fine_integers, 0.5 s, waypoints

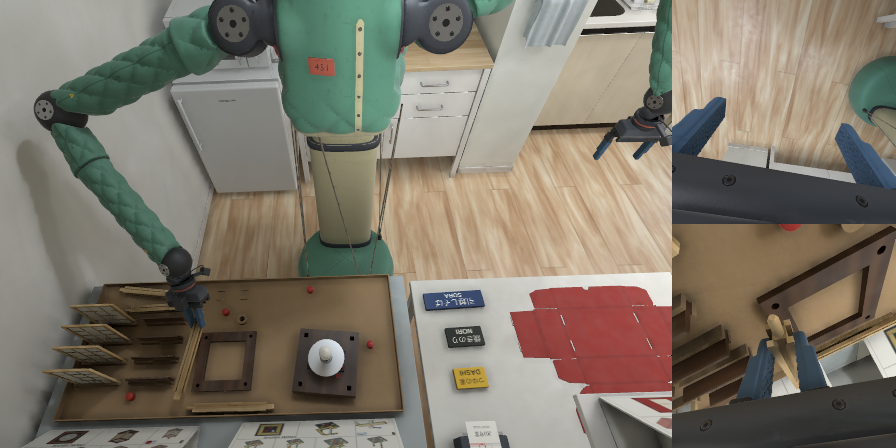R 606 -434 88, 53 13 -84, 10 97 22, 21. L 149 848 316, 0 0 -100, 0 -100 0, 110. Base. Camera 983 24 1146, -57 -4 -82, -2 100 -3
60568,-43420,8824,2120,25700,2447,2106,14918,84782,31601,31397,-9,-38,11000,0,0,0

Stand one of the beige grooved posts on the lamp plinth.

66374,-32316,15824,9036,26182,7821,0,14932,84769,31619,31389,-23,-59,11000,14,30,-3
